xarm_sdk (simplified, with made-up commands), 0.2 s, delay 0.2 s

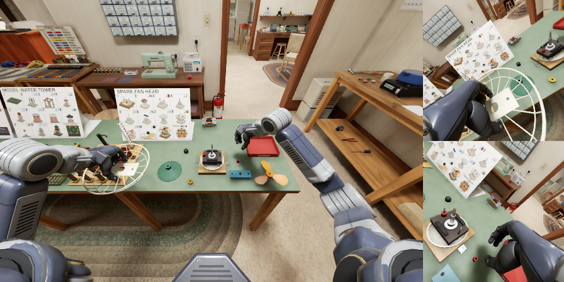R 559 -142 137, -2 7 -100, 95 31 0, 25, tips 15 27 125, 24 66 125, 7 67 125, -10 40 64, -22 39 59. L 383 309 194, 0 -6 -100, -100 0 0, 33, tips 15 -14 124, 16 -79 125, 6 -45 63, -10 -42 56, -22 -42 51. Base. Head 0 45. Camera 106 -8 608, 71 0 -70, 0 -100 -1
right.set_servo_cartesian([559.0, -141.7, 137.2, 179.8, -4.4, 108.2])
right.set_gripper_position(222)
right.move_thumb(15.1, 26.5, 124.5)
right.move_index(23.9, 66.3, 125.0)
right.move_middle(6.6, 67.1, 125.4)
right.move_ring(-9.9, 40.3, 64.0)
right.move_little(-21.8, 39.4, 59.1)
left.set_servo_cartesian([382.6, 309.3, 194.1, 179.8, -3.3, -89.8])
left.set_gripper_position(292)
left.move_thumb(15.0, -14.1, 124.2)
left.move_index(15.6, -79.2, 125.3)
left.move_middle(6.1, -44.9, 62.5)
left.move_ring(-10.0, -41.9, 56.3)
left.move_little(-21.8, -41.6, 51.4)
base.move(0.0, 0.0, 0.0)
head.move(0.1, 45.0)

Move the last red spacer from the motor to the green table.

right.set_servo_cartesian([554.3, -83.4, 169.4, 179.5, -2.2, 123.6])
right.move_thumb(15.2, 26.1, 123.7)
right.move_index(23.9, 65.7, 125.0)
right.move_middle(6.6, 67.0, 125.4)
right.move_ring(-9.9, 40.3, 65.7)
right.move_little(-21.6, 39.3, 59.3)
left.set_servo_cartesian([382.6, 309.4, 194.6, 179.8, -3.4, -89.8])
left.set_gripper_position(158)
left.move_thumb(16.0, -28.3, 122.5)
left.move_index(16.4, -64.2, 123.3)
left.move_middle(6.1, -44.9, 62.4)
left.move_ring(-10.4, -41.4, 56.8)
left.move_little(-21.3, -41.2, 51.7)
base.move(-0.1, 0.0, 0.0)
head.move(0.0, 45.0)
